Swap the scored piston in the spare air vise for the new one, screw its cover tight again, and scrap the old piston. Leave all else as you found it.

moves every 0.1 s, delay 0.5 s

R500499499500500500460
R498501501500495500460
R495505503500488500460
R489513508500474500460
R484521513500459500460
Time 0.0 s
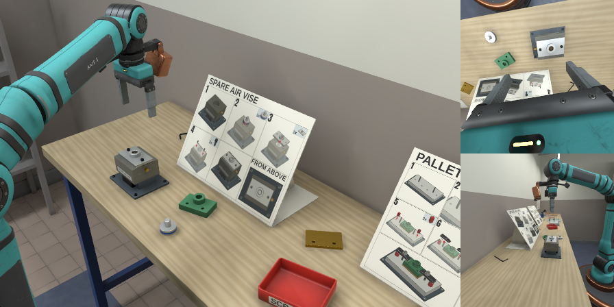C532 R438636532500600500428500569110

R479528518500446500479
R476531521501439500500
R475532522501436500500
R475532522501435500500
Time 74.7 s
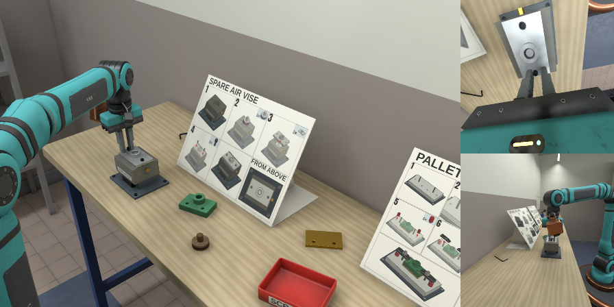C532 R423677547500600500425500434016

R497498488
R509498481
R516498486
R515498494
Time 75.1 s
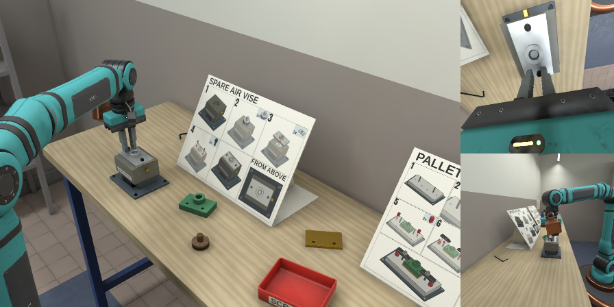C532 R423677549500600500425500434016

R510498501
hold
hold
R502499500
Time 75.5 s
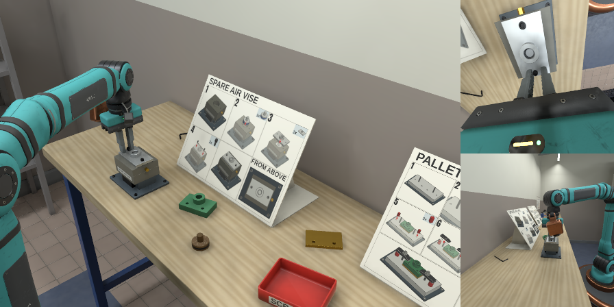C532 R423677547500600500425500434016

hold
hold
R494499508
R487499514
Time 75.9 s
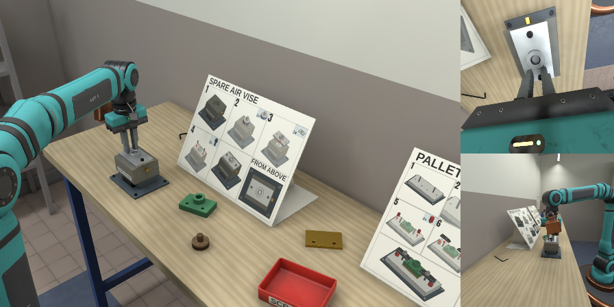C532 R425677547500600500425500434016

R482499512
R485499502
R496499489501501500500
R508498480
R516498486
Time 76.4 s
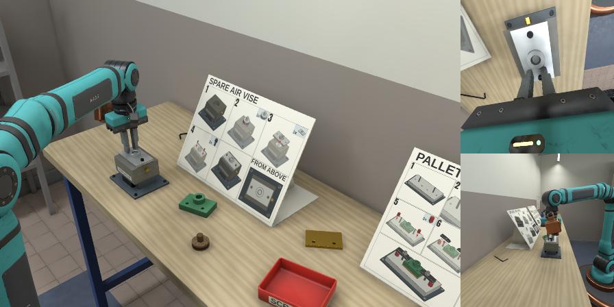C532 R425677547500600500425499434017

R514498496
R503498509
R491499517
R485499511
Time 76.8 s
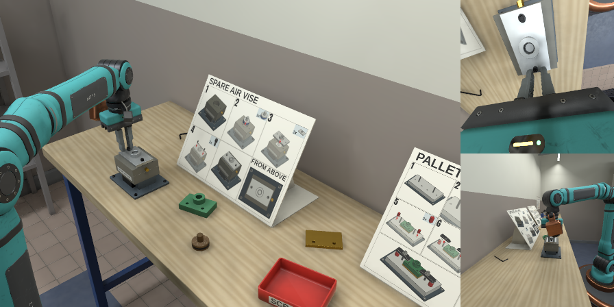C532 R421677549500600500425500434016

R486499501
R497499488
R508498480
R516498486
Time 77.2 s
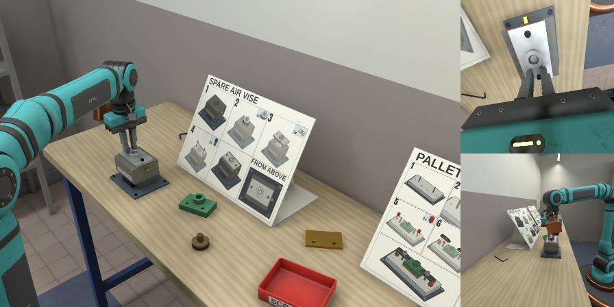C532 R425677547500600500424500435016

R514498496
R503498509
R491499517
R484499511
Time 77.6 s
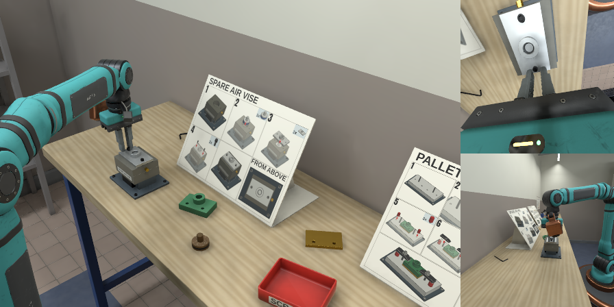C532 R421677549500600500424500435016

R486499502
R497499488
R509498480
R516498486
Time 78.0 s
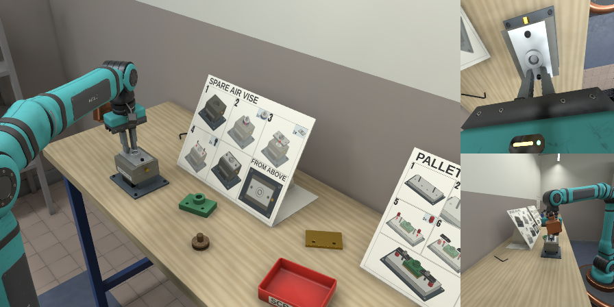C532 R425677547500600500424500435016

R514498496
R503499509
R491500517
R484499511
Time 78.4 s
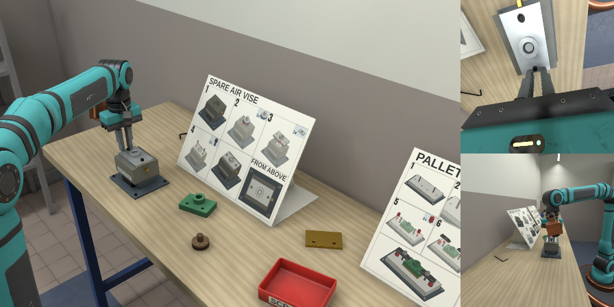C532 R421677549500600500424500435016

R486499501
R497499488
R509498480
R516498486
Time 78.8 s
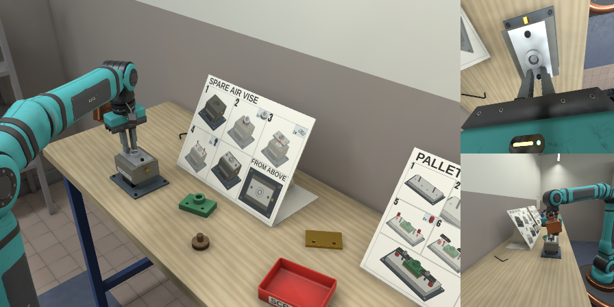C532 R425677547500600500424500435016

R514498496
R503498510
R491499517
R484499511
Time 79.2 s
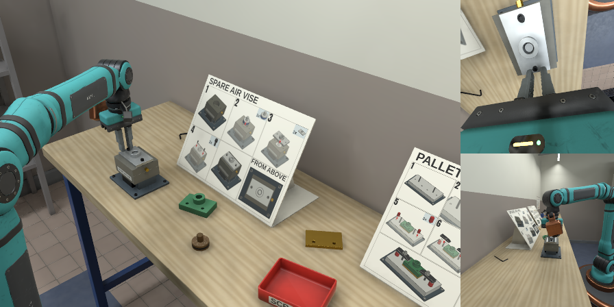C532 R421677549500600500424500435016

R486499501
R497499488
R509498480
R516498486
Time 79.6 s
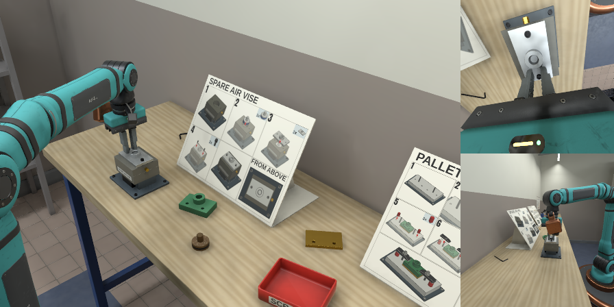C532 R425677547500600500424500435016

R514498496
R503498509
R491499517
R484499511
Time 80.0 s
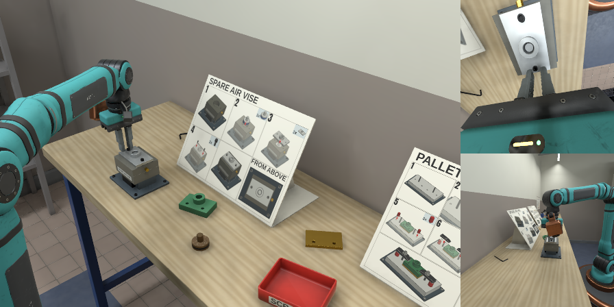C532 R421677550500600500424500435016

R486499501
R497499488
R509498480
R516498486
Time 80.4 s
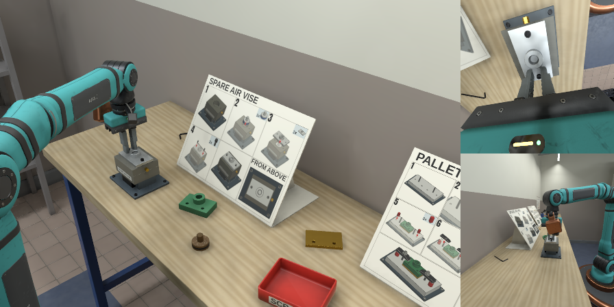C532 R425677547500600500424500435016

R514498496
R503498509
R491499517
R484499511
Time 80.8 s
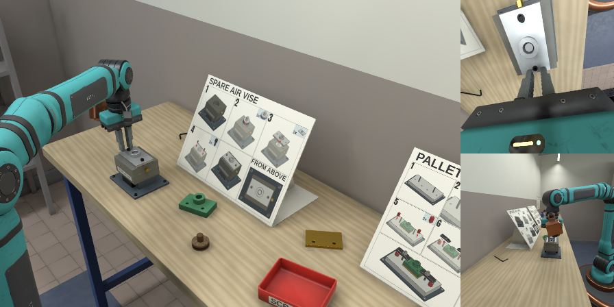C532 R421677549500600500424500435016

R485499502
R497499489
R509498480
R516498485
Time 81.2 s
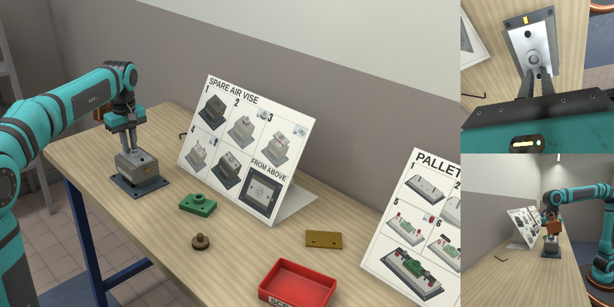C532 R425677547500600500424500435016

R514498495
R503499509
R492499517
R485499511
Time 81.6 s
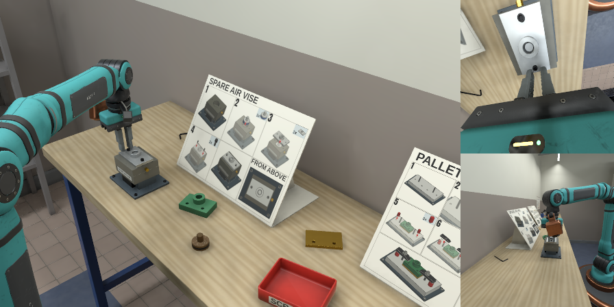C532 R421677550500600500424500435016

R485499502
R496499489
R507498481
R510498487
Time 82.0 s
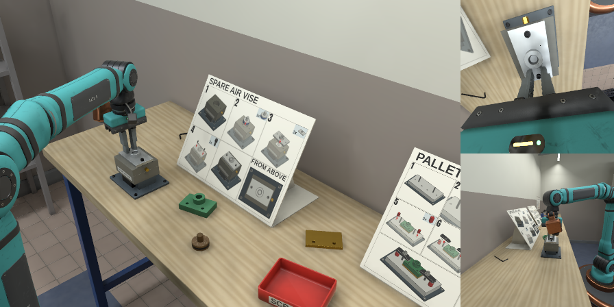C532 R425677547500600500424500435016

R506498496
R501499503
R499499504
hold
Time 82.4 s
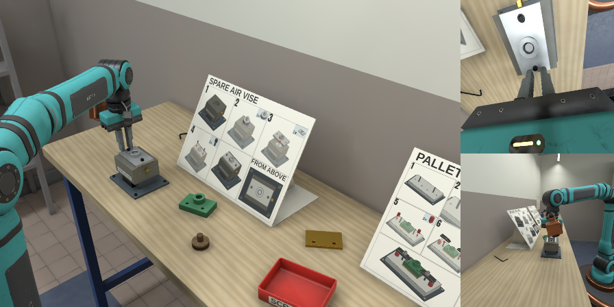C532 R421677550500600500424500435016

hold
hold
hold
hold
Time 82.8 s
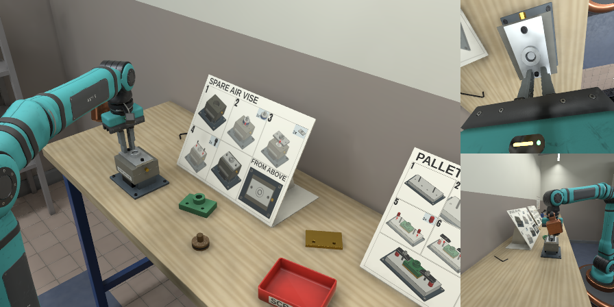C532 R423677548500600500424500435015

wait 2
R496499503
R490499509
R483499517
R478499523
R476503525500499500500
R476508523
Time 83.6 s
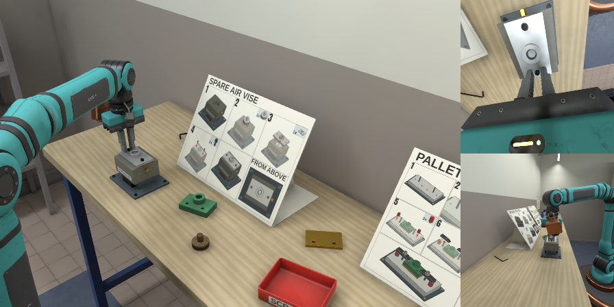C532 R423677548500600500424500435015

R483512516
R490514509
R497510502
hold
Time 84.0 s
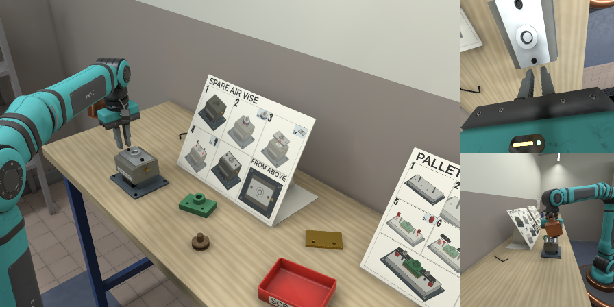C532 R418677554500600500424500435015

hold
hold
hold
hold
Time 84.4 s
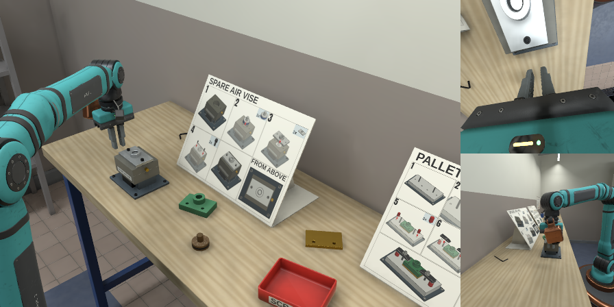C532 R412681560500600500425500434015

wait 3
R500491499500500500509
R501483500
R506470507500496500500
R513464516500490500500
R525474533500480500500
R537490548500471500500
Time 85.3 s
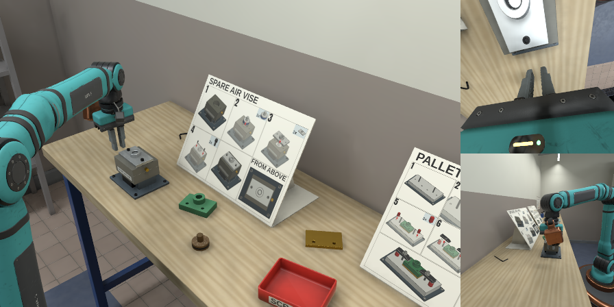C532 R412682560500600500425500434015

R545504558500465500500
R548510562500463500500
R549512562500462499500
R548512562501462499500
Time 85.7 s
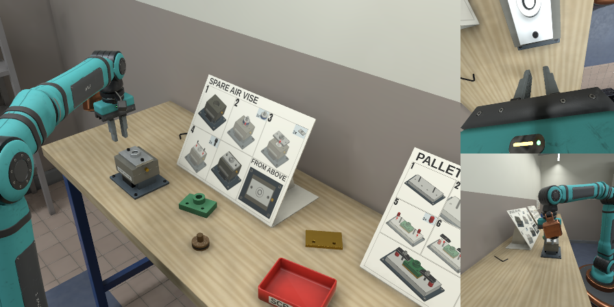C532 R415673563500600500429500430024

R548512562501462499500
R547513561501463500500
R543518555500467500500
R536524546500472500500
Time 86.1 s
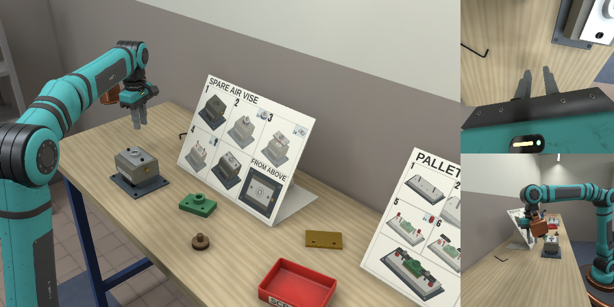C532 R429674581499600499460499408024

R524526530501482499500
R512523515501490499500
R504514504
hold
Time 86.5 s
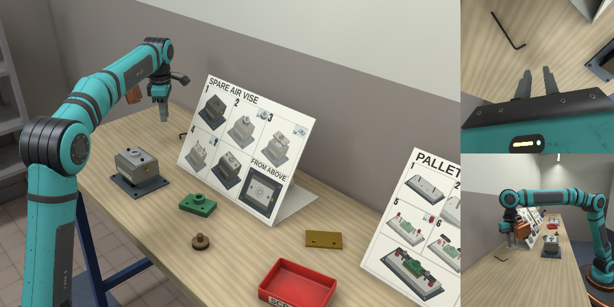C532 R445678601500600500502500400024

hold
hold
hold
hold
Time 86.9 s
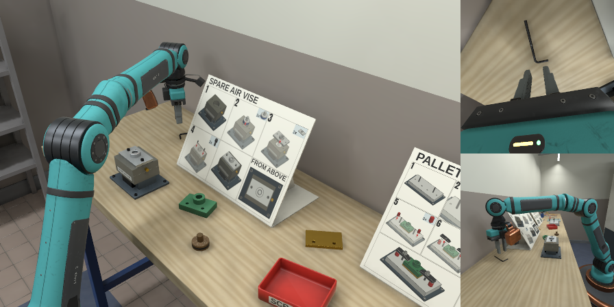C532 R453687611500600500523500403024

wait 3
R505505501
R510512503500501500500
R516523505
R519529506500502500500
R515527504
R509521502
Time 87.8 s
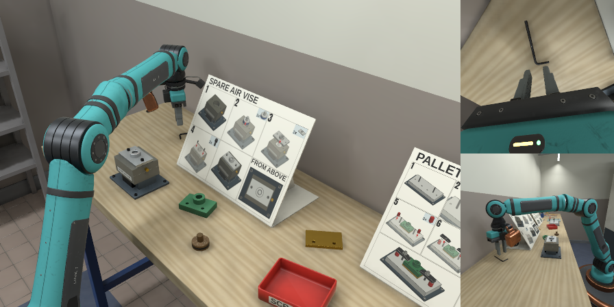C532 R454688611500600500523500403024

R503512500
hold
hold
hold
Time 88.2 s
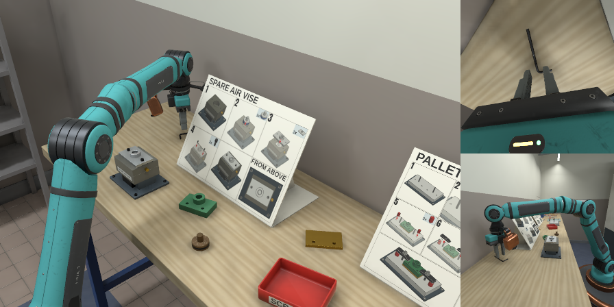C532 R458694613500600500522500402024

hold
R500499499500500501476
hold
hold
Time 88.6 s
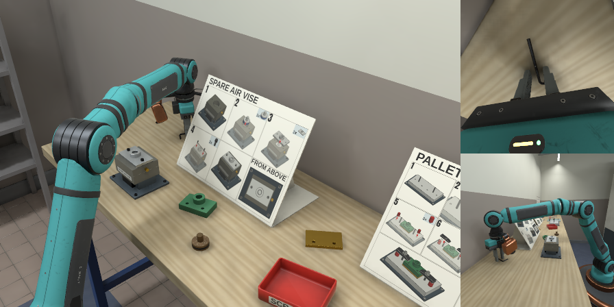C532 R460700614500600500521500402024

hold
hold
hold
hold
hold
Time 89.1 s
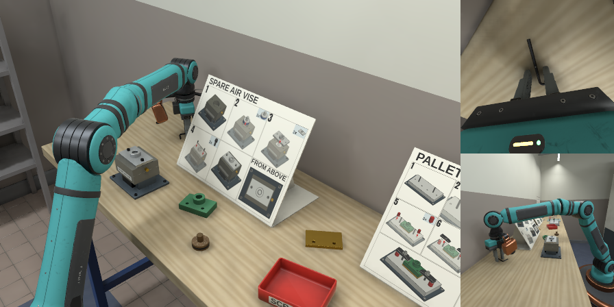C532 R460701614500600500521500402024

R500494498
R500487498
R500474498
R500458498500501500500
R498443495500503500500
R495431490501506500500
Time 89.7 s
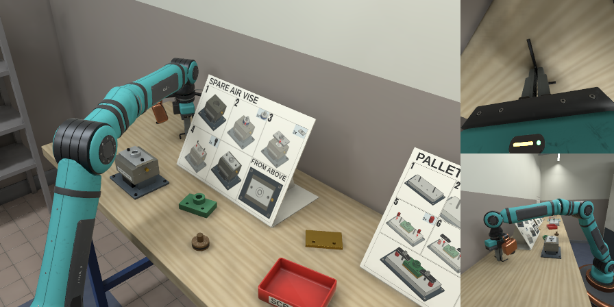C532 R460701614499600500521500402005

R491426483501511500500
R487425476501515500500
R484426471501519500500
R482427468502521500500
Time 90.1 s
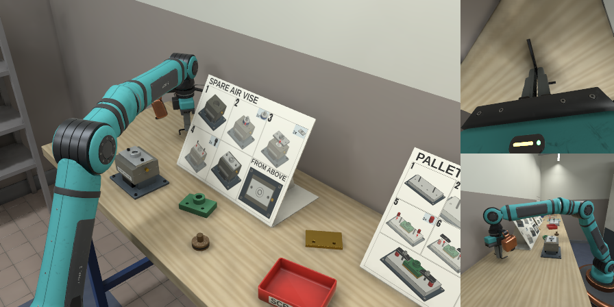C532 R460694613499600500521500402005

R480433464506524499500
R478441458512528498500
R476456456519531496500
R477474456524531494500
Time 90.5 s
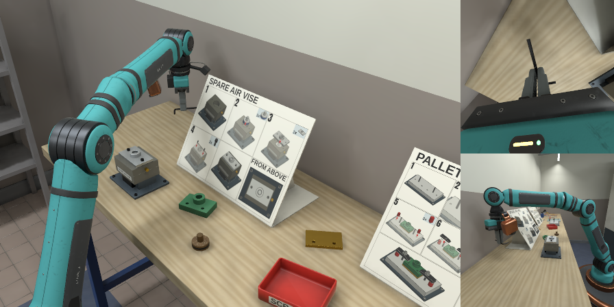C532 R458672610500600501511501401005

R479490460527529491500
R481501462528528488500
R482508460529529484500
R482512458530529481500
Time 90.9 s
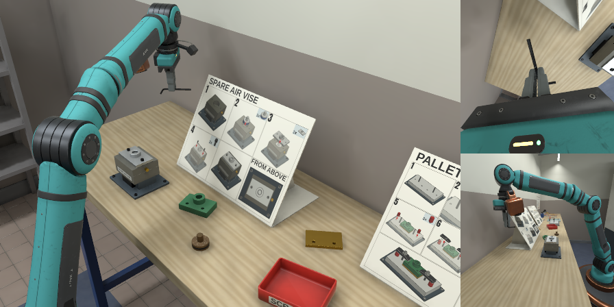C532 R451650599502600506485506401005

R483514456528529477500
R483513455526528475500
R483513455524528473500
R482513453522529470500
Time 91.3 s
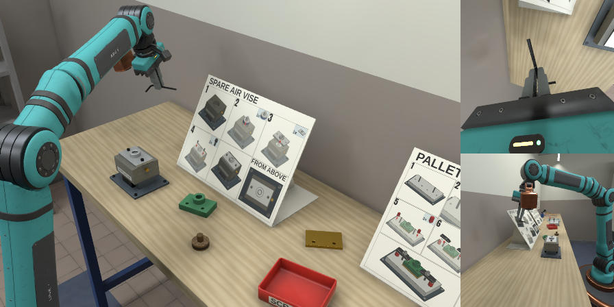C532 R444644586517594529455534418005

R480512449520531467500
R478513445517533463500
R476514442515535460500
R477517446511532462500
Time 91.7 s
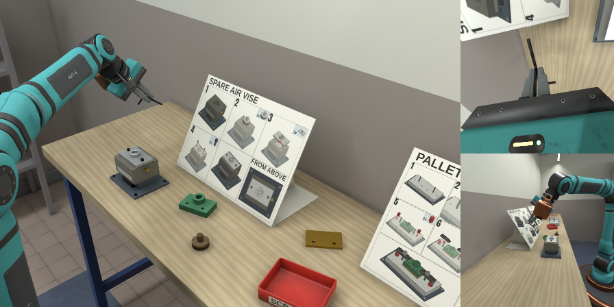C532 R438649573551574544445567451005

R480522457508525469500
R486524471504517479500
R493524484
R497518492500505495500
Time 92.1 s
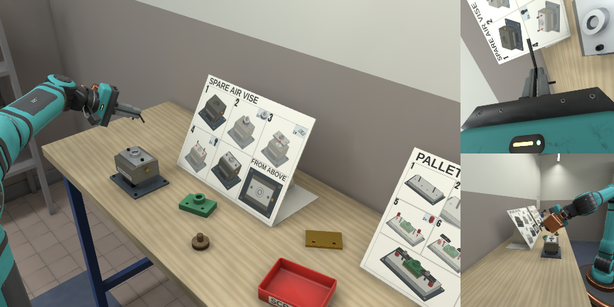C532 R431653557585541533462591484005

hold
R500504498
hold
hold
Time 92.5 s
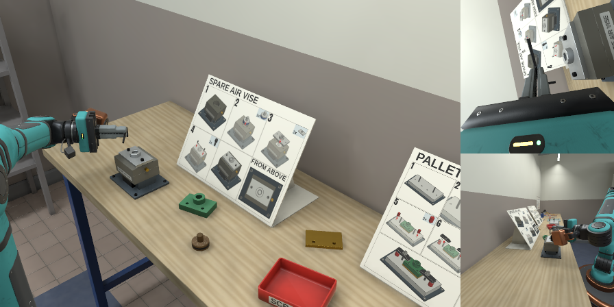C532 R424660542600504507496600500005

hold
hold
hold
hold
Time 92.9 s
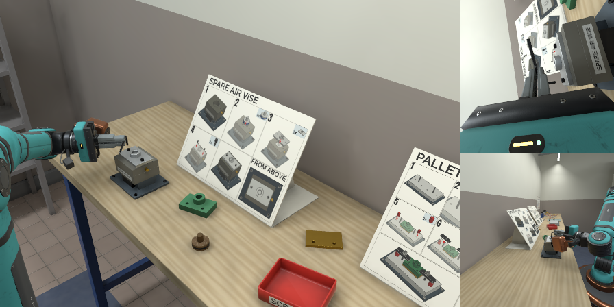C532 R423665541600500503500600500005

hold
R500503498
R500507498
R500508498
R500507498
R500504499
R500503499
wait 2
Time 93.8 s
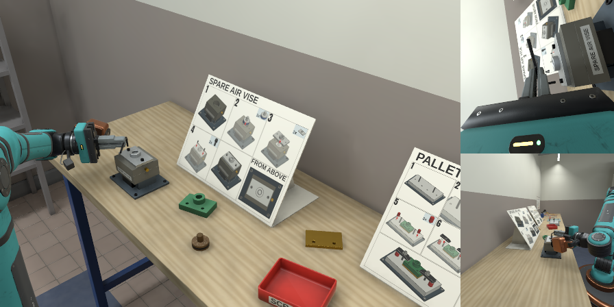C532 R423666541600500503500600500005

hold
hold
hold
R500499498500500500515
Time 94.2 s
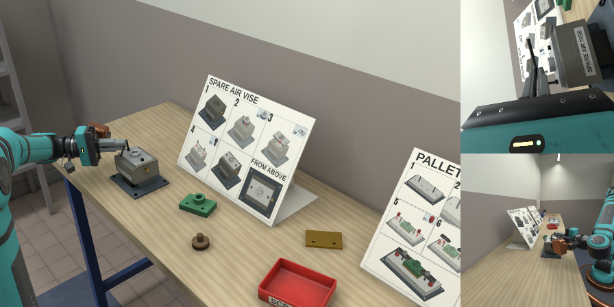C532 R423668541600500503500600500005

hold
hold
hold
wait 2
R496499499
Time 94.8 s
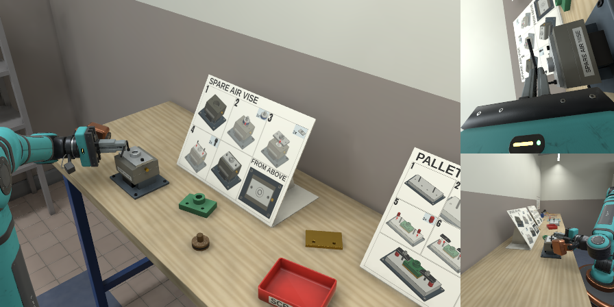C532 R423669541600500503500600500011

R492499498500500502500
R490498496500500508500
R491497494499500517500
R494496491498500528500
R497496488498500538500
R500496487498500545500
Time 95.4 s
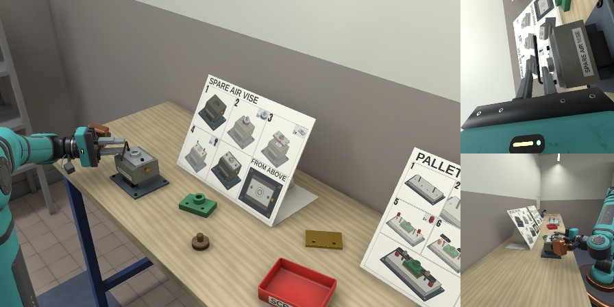C532 R423669541600500503500600500020

R502497487498500548500
R503497488498500549500
R503497489498499548500
R504497490498500548500
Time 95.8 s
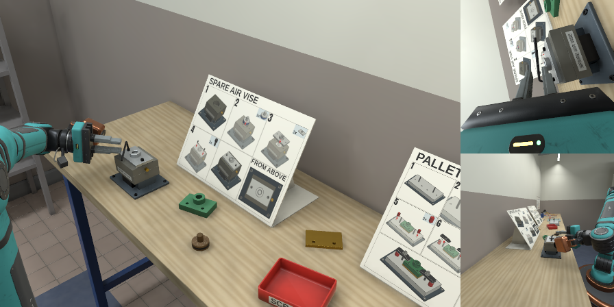C532 R420668539598520502480598499020

R504497490498500548500
R505497491498500548500
R505497492498500545500
R504497493499500537500
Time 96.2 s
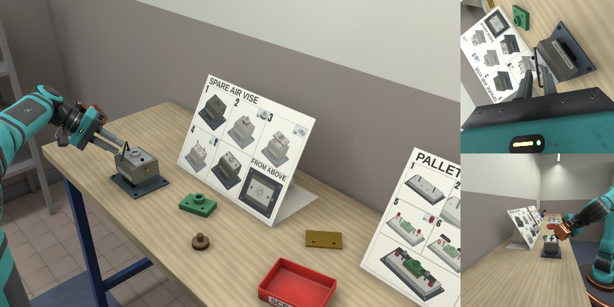C532 R421668535575567501433575498020

R502498495499500527500
R501498496500500516500
hold
hold
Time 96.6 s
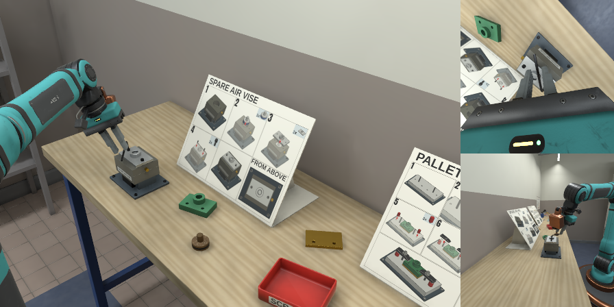C532 R422668532530595500405530497020

hold
hold
hold
R500505499499500499500
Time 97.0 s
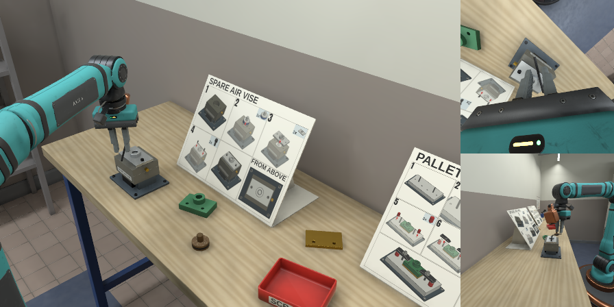C532 R423667531501600501400501497020

R499510499499501499500
R495515499499507499500
R490515500500515500500
R481511501500530500500
R475506504500543500500
R470501509500552500500
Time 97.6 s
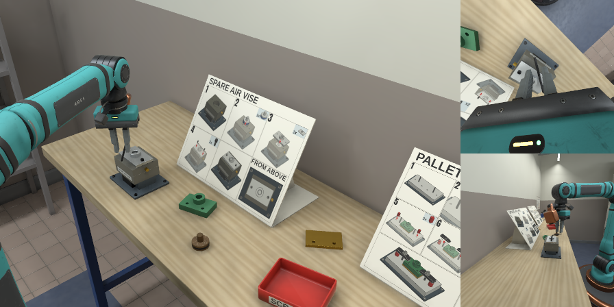C532 R423668531500600500400500497020

R469500514500556500500
R471499519500557500500
R473500523501558500500
R477500527501558500500
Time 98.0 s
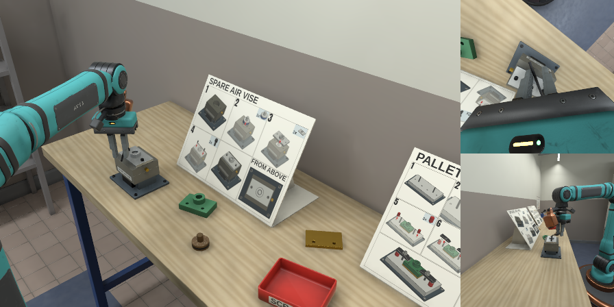C532 R421673531500600500401500512020

R482500531501558500500
R487500534501558500500
R493500536501558500500
R499500537501558500500
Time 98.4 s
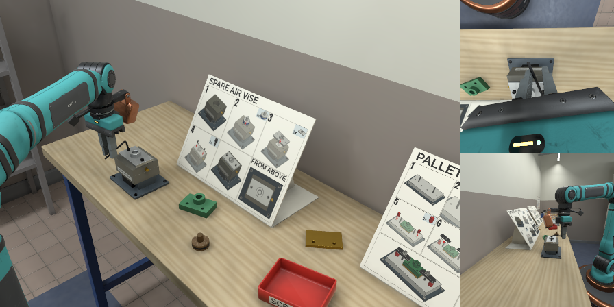C532 R412673535500600499425501566021

R505500538501558500500
R512500539501558500500
R520501540501558499500
R528501537502557499500
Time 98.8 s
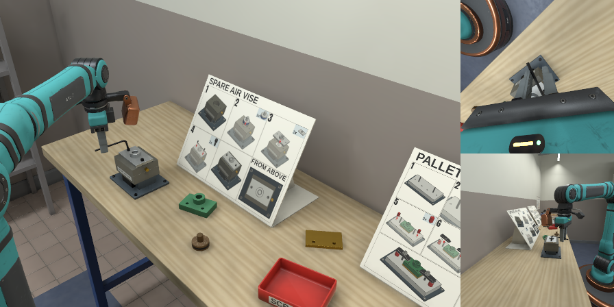C532 R406673544501600499481501598021

R534501533502555499500
R540500526502552499500
R543500519501547499500
R540500512501539498507
